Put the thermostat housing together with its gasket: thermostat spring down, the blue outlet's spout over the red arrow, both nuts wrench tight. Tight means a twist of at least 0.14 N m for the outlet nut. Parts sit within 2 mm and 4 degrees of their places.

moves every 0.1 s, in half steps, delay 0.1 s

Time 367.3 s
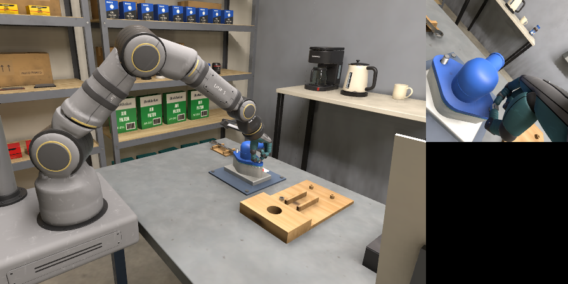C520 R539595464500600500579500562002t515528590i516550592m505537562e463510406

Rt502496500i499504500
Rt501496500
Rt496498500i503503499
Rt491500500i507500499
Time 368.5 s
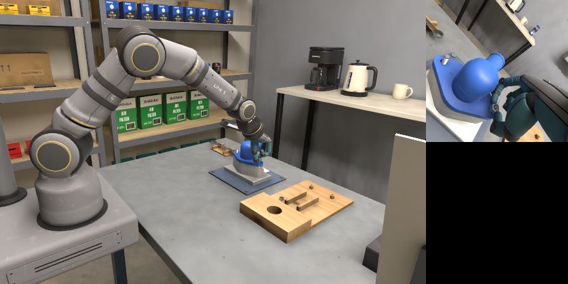C520 R539595464500600500579500562000t507530590i523547592m505537562e463510406

Rt505503498i496497498
Rt506503498i496497498
Rt506503498i496497498
Rt506503498i496496498
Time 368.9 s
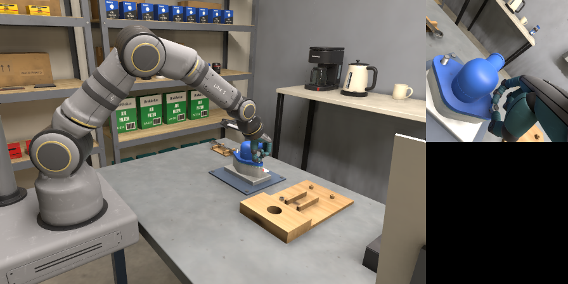C520 R539595464500600500579500562002t511528591i519549593m505537562e463510406

hold
Rt504504498
Rt502499500i500500499
Rt502497500i500504499
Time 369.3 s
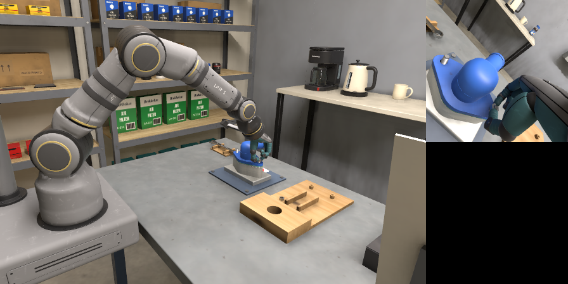C520 R539595464500600500579500562002t516528590i515549593m505537562e463510406

Rt501496500i499505499
Rt498497500i501503500
Rt493499500i505501500
Rt489501500i509498500
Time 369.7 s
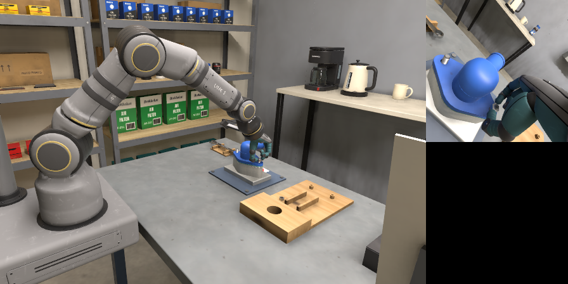C520 R538595464500600500579500562008t516524590i516554592m505537562e463510406

Rt489503500i508496500
Rt494504500i504495500
Rt500505499i500494499
Rt504506499i497493498
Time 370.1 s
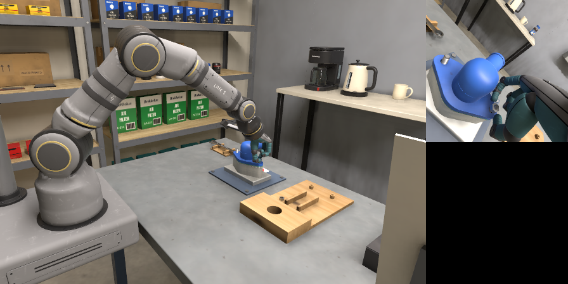C520 R539595464500600500579500562004t505527590i524550592m505537562e463510406

Rt505505499i496495498
Rt504503500
Rt505502499
Rt505502499i497497498
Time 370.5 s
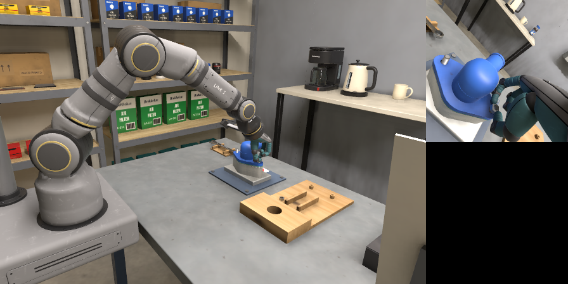C520 R538595464500600500579500562000t507530590i522547592m505537562e463510406

Rt505502498i496497498
Rt506503498i496497498
Rt506503498i496496498
Rt505503498i497496498
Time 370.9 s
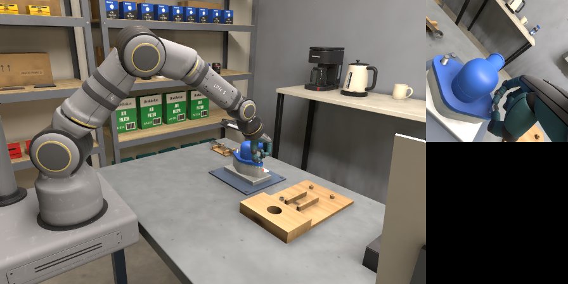C520 R539595464500600500579500562002t512528590i518549593m505537562e463510406

Rt504503499
Rt502499500i499500499
Rt502498500i500502499
Rt502497500i500505500
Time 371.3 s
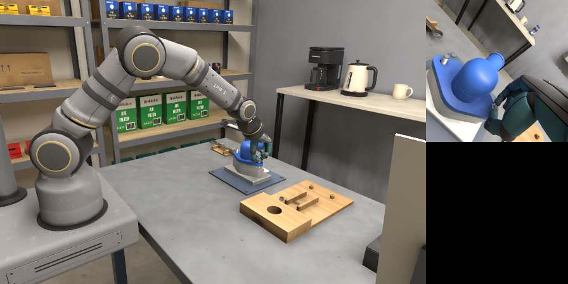C520 R539595464500600500579500562003t515527590i515550592m505537562e463510406

Rt500497500i500504500
Rt495498500i503502500
Rt491500500i508499500
Rt489502500i509496500
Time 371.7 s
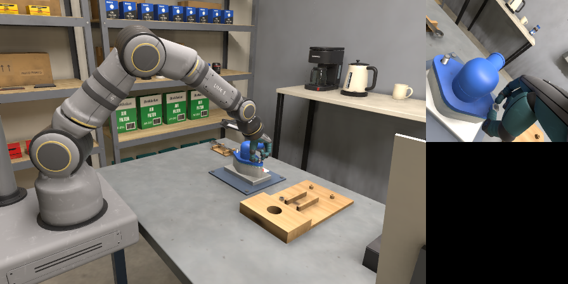C520 R539595464500600500579500562008t514525590i517554592m505537562e463510406

Rt492503500
Rt497504500i501495499
Rt503506499i498494498
Rt505507499i496493498
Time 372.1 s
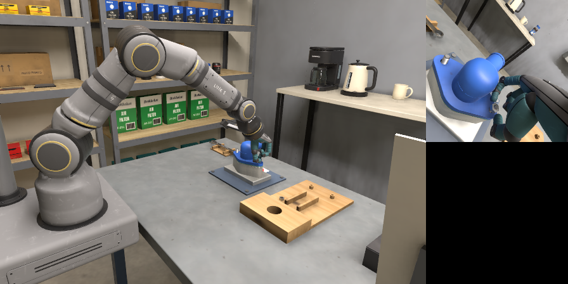C520 R539595464500600500579500562002t505528590i524549592m505537562e463510406

Rt505504499
Ri497497499
Rt505502499i497497498
Rt505502498i496497498
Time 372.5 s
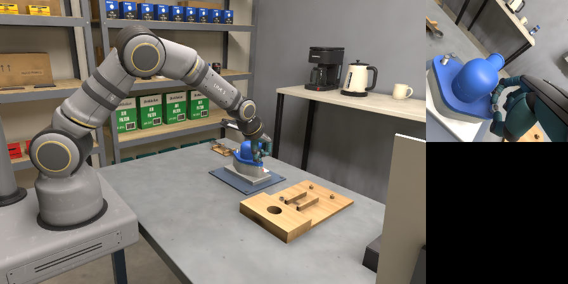C520 R539595464500600500579500562000t508529590i522547592m505537562e463510406

Rt506503498i496497498
Rt506503498i496497498
Rt506503498i497496498
hold
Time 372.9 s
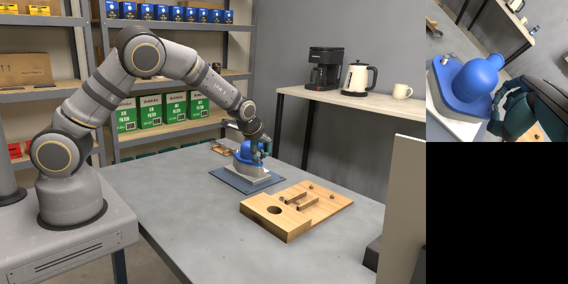C520 R539595464500600500579500562002t513528590i517549593m505537562e463510406

Rt504504499
Rt502498500i499501499
Rt502497500i499504499
Rt501496500i499504500
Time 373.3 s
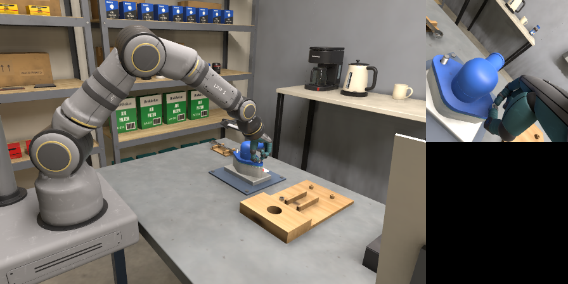C520 R539595464500600500579500562003t516527590i515550592m505537562e463510406

Rt497497500i502503500
Rt492499500i506500500
Rt489501500i509497500
Rt490503500
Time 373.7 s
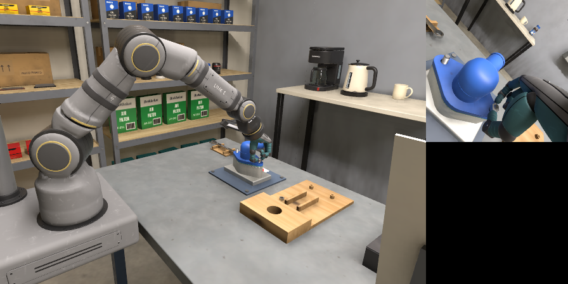C520 R538595464500600500579500562008t512524590i519553592m505537562e463510406

Rt495504500i503496500
Rt501506500i499494499
Rt505507499i497493498
Rt505505499
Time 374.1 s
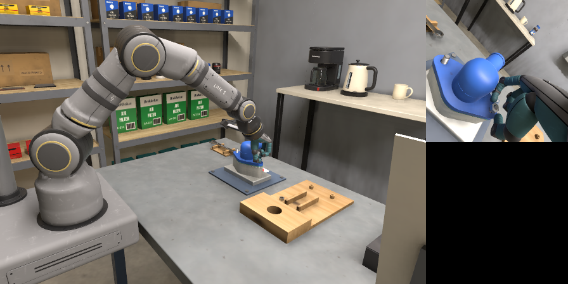C520 R539595464500600500579500562000t506529590i523547592m505537562e463510406

Rt504503499i497497498
Rt505502499
Ri496497498
Rt506502498i496497498
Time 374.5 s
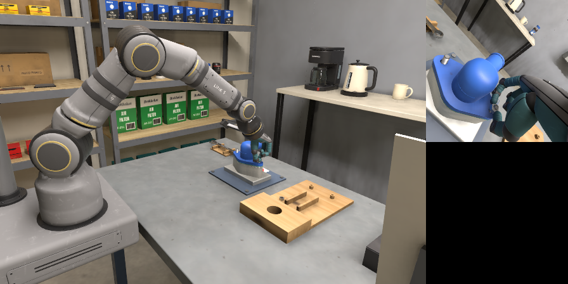C520 R539595464500600500579500562001t508529590i522548592m505537562e463510406

Rt506503498i496497498
Rt506503498i496496498
Rt505503498
Rt504504498
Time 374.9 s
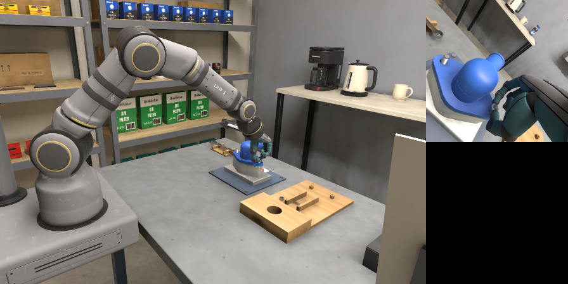C520 R539595464500600500579500562002t514528590i517549593m505537562e463510406

Rt502499500i499500499
Rt502497500i499503499
Ri499505499
R500500500t499497500i500503500
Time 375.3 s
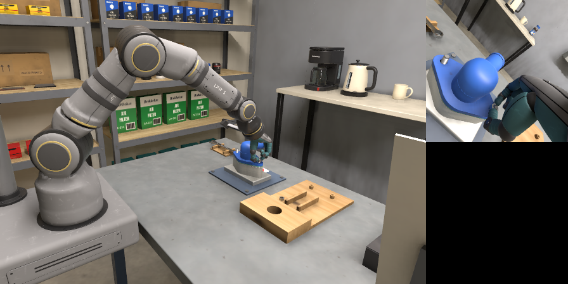C520 R539595464500600500579500562004t516527590i515550592m505537562e463510406

Rt494499500i504501500
Rt490500500i509498500
Rt489502500i509497500
Rt493503500i505496500
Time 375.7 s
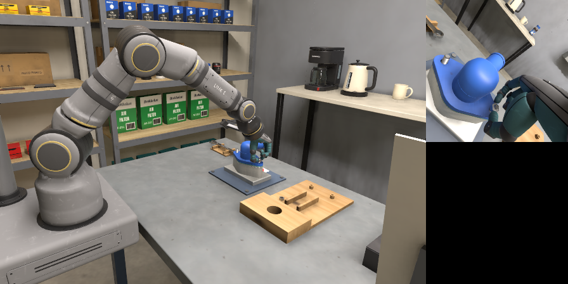C520 R538595464500600500579500562007t509525590i521553592m505537562e463510406

Rt499505500i501495500
Rt503506499i497493498
Rt505506499i496493498
Rt504503499i497496498
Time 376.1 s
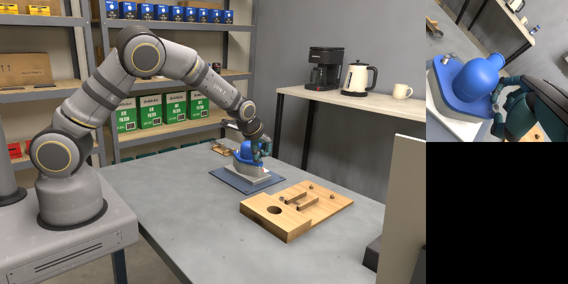C520 R539595464500600500579500562000t506530590i523547592m505537562e463510406

Rt505503499
Rt505502499i497497498
Rt506502499i496497498
Rt506502498i495497498
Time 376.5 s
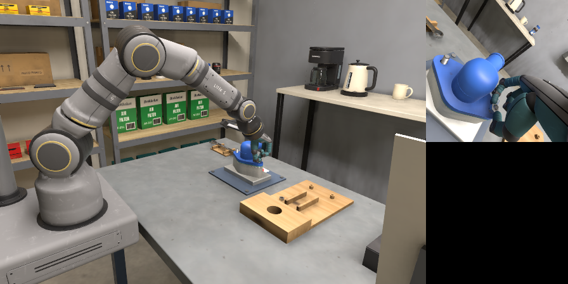C520 R539595464500600500579500562001t508529590i522548592m505537562e463510406

Rt506503498
Rt506503498i497496498
hold
hold
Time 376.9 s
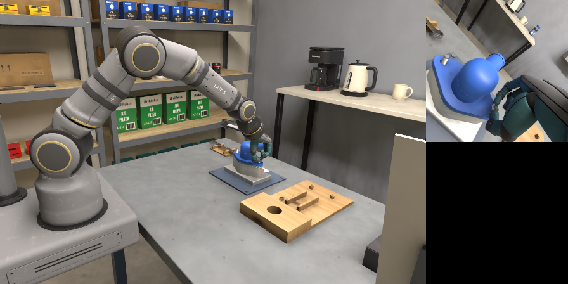C520 R539595464500600500579500562002t514528590i516549593m505537562e463510406

Rt502498500i499502499
Rt502497500i499505499
Rt500496500
Rt496498500i503502500
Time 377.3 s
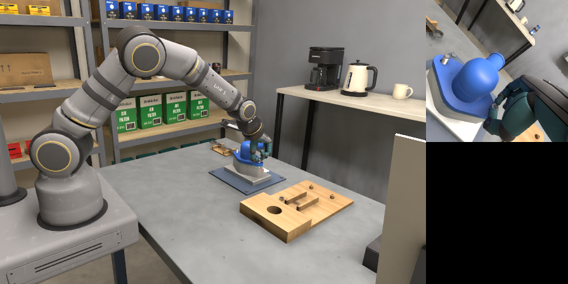C520 R538595464500600500579500562006t517526590i515552592m505537562e463510406

Rt491500500i507499500
Rt489502500i509497500
Rt492503500i507496500
Rt497504500i502495500
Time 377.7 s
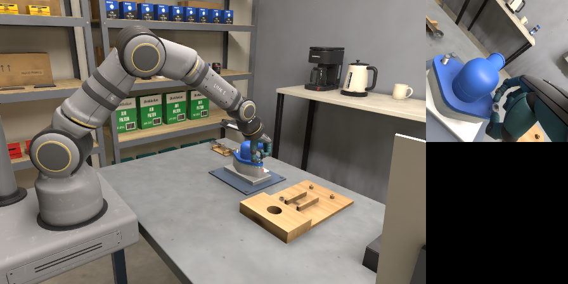C520 R538595464500600500579500562006t507526590i523552592m505537562e463510406

Rt502505500i498494499
Rt504506499i496493498
Rt505504499
hold
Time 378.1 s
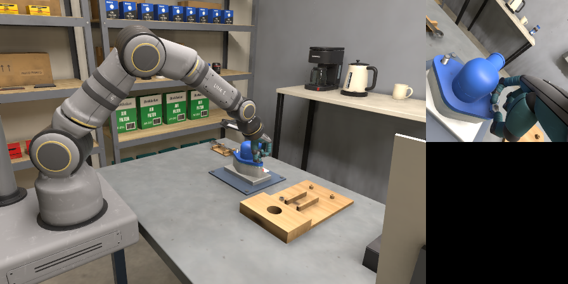C520 R539595464500600500579500562000t507530590i523547592m505537562e463510406

Rt505503499i497497498
Rt505503499i496497498
R500502500t506503498i496497498
Rt506503498i495497498
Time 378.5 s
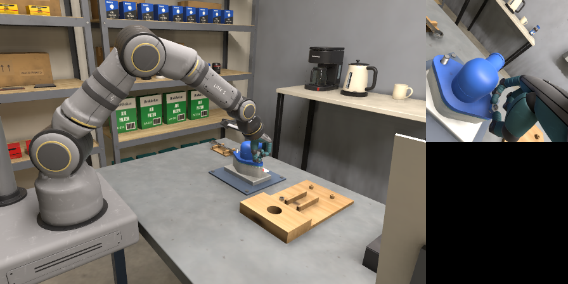C520 R539595464500600500579500562001t509529591i521548593m505537562e463510406

Rt506503498
Rt505504498i497496498
Rt504504498
Rt502499500i499500500
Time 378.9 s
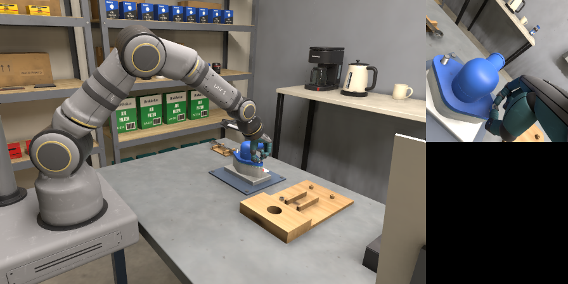C520 R539595464500600500579500562002t514528590i516549593m505537562e464510406

Rt502497500i499504500
Rt501496500
Rt498497500i501503499
Rt494499500i506501499
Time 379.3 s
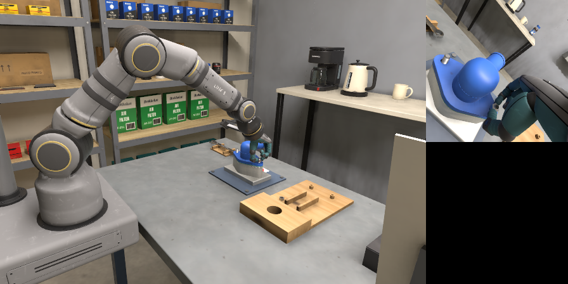C520 R538595464500600500579500562006t516526590i515552593m505537562e464510406

Rt490501500i509498499
Rt490503500i509497500
Rt494504500i504496500
Rt500505499i500494499
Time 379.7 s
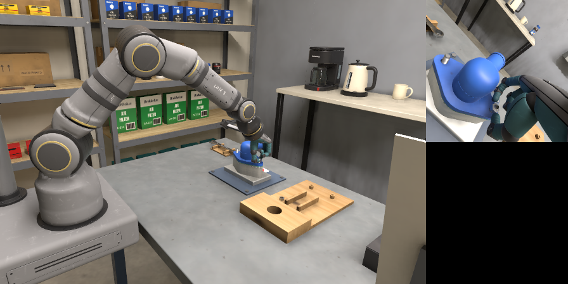C520 R539595464500600500579500562006t507526590i523552592m505537562e464510406

Rt504506499i497493499
Rt505505499i496494498
Ri497496499
Rt504503499
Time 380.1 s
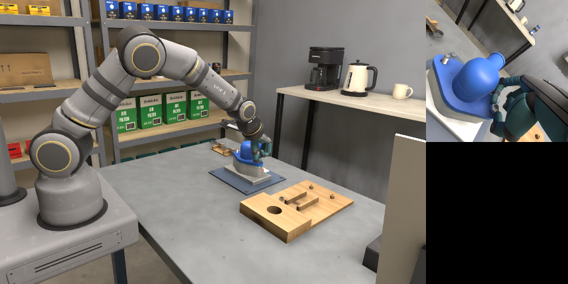C520 R539595464500600500579500562000t507530590i523546592m505537562e464510406

Rt505502499i496497498
Rt506502499
Rt506503498i495497498
Rt506503498
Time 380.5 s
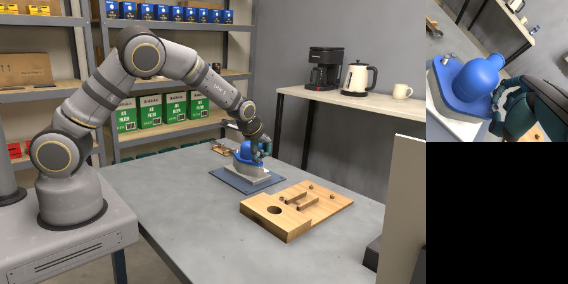C520 R539595464500600500579500562002t510528591i520548593m505537562e464510406

Rt506504498i497496498
hold
Rt503499500i499500499
Rt502498500i499502499
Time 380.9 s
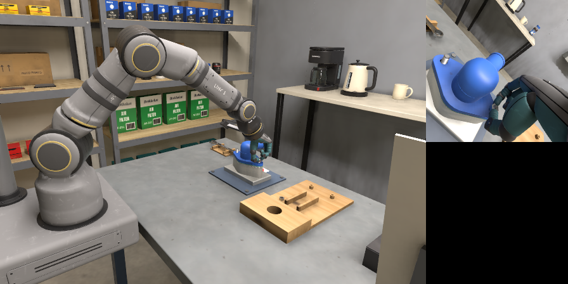C520 R539595464500600500579500562002t515528590i516549593m505537562e464510406

Rt502497500i499505500
Rt500497500i500504500
Rt495498500i504502500
Rt491500500i508499500
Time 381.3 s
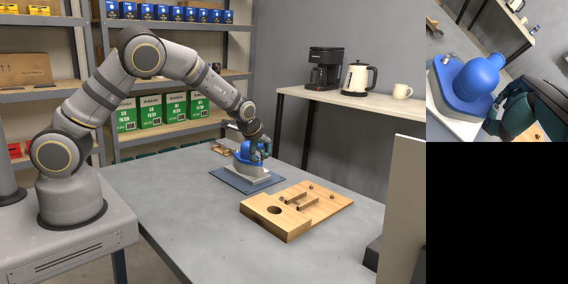C520 R538595464500600500579500562008t516525590i515554593m505537562e464510406

Rt489502500i509496500
Rt492503500
Rt497504500i501495499
Rt502506499i497494498
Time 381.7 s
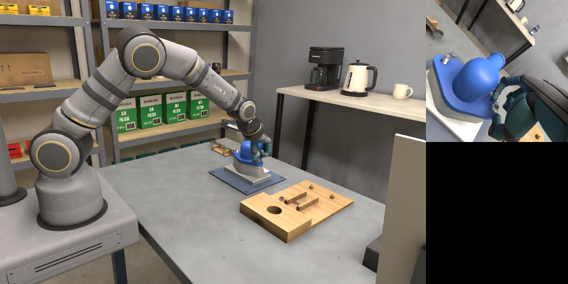C520 R539595464500600500579500562004t505527590i525550592m505537562e464510406

Rt505507499i496493498
Rt505504499
Ri497497499
Rt505502499
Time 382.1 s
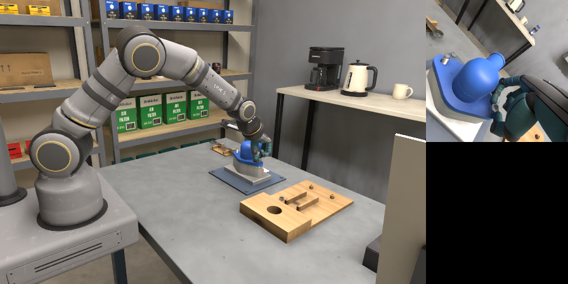C520 R539595464500600500579500562000t507530590i523547592m505537562e463510406

Rt505502498i496497498
Rt506503498i496497498
Rt506503498i496497498
Rt506504498i497496498
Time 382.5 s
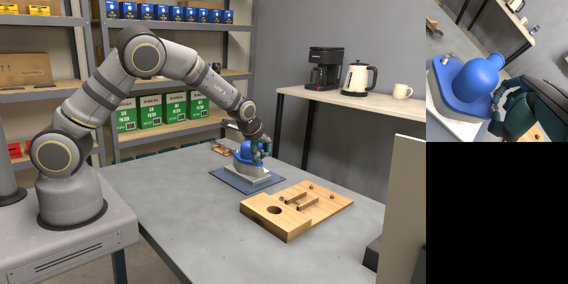C520 R539595464500600500579500562002t510528591i519548593m505537562e464510406

Rt505504498
hold
Rt502498500i499501499
Rt502497500i499504499
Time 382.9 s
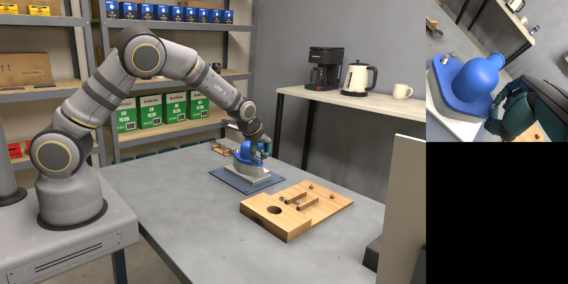C520 R539595464500600500579500562002t515528590i516549593m505537562e464510406

Rt501496500i499505499
Rt497498500i501503500
Rt492499500i506500500
Rt489501500i509497500
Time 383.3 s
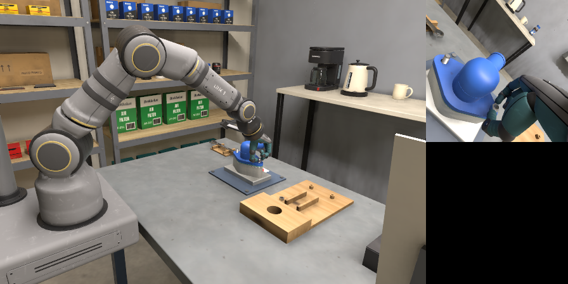C520 R538595464500600500579500562008t515525590i516554592m505537562e464510406

Rt491502500i508496500
Rt496504500i503495500
Rt501506500i499494499
Rt504507499i496493498
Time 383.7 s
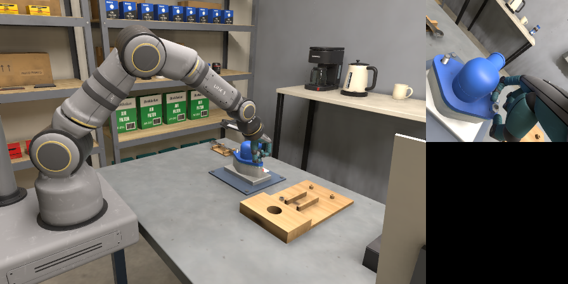C520 R539595464500600500579500562003t505527590i524549592m505537562e464510406

Rt505505499
hold
Ri497497498
Rt505503498i496497498
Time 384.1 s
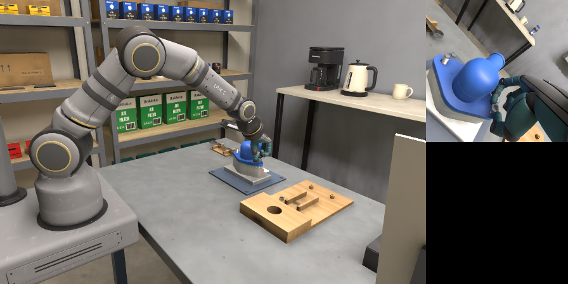C520 R539595464500600500579500562000t507530591i523547592m505537562e463510406

Rt506502498i496497498
Rt507503498i496497498
Rt506503498i496497498
Rt505504498
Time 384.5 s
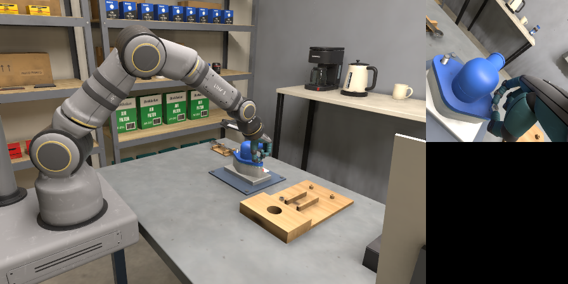C520 R539595464500600500579500562002t512528591i518549593m505537562e464510406

Rt504504498
Rt502499500i499500500
Rt502497500i499503500
Rt502496500i499505499
